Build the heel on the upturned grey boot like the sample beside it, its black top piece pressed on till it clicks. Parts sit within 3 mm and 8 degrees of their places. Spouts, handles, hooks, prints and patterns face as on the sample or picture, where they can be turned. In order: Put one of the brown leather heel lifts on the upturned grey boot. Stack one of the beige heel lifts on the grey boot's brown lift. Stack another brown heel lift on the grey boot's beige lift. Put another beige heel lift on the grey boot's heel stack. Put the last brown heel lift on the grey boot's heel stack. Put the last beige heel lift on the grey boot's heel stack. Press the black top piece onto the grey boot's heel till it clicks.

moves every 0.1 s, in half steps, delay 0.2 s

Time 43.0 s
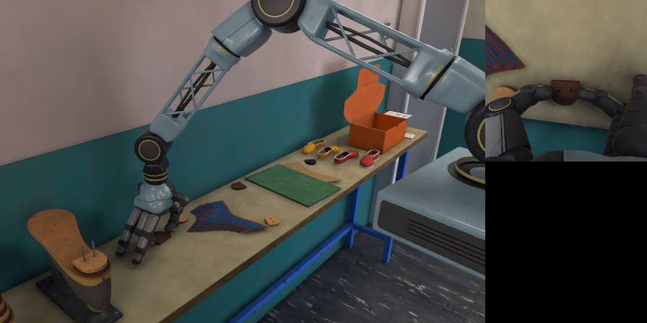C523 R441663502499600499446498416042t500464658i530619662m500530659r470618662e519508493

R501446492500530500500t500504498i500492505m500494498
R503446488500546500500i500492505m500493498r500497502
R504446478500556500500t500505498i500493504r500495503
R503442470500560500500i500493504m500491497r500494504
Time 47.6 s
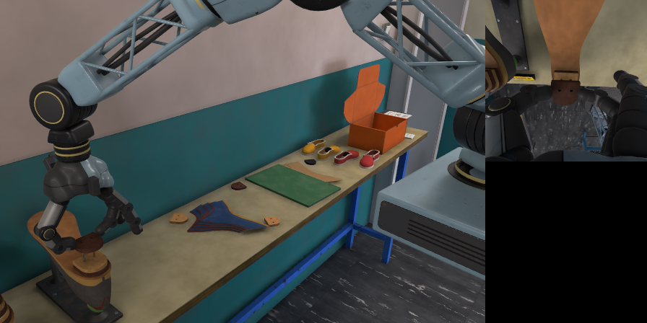C523 R422616425500600499566501575042t500465658i530595676m500531660r470594676e521490406

R500512500
R500510500
R500510500
R500510500
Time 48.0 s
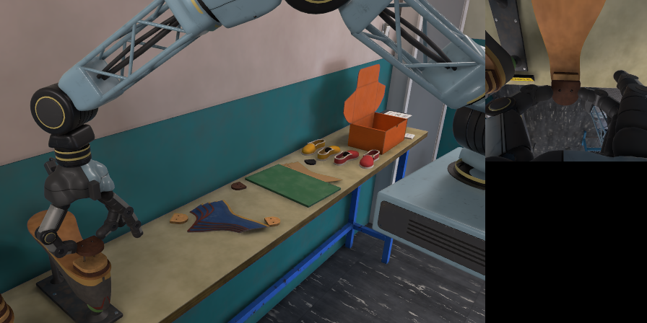C523 R422618425500600499566501575042t500465658i530595676m500531660r470594676e520491406

R500512500
R500512500
R500510500
R500508500
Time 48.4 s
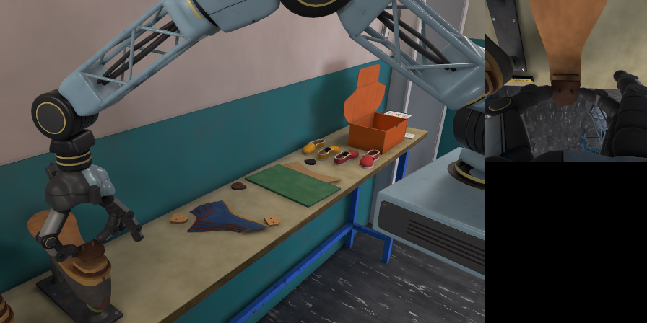C523 R422620425500600499566501575042t500465658i530595676m500531660r470594676e519492406

R500510500
R500510500
R500510500
R500510500
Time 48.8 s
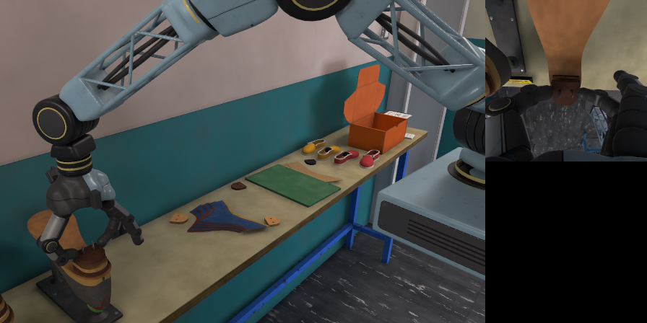C523 R422622425500600499566501575042t500465658i530595676m500531660r470594676e519493406

R500510500
R500506500
hold
R500504500
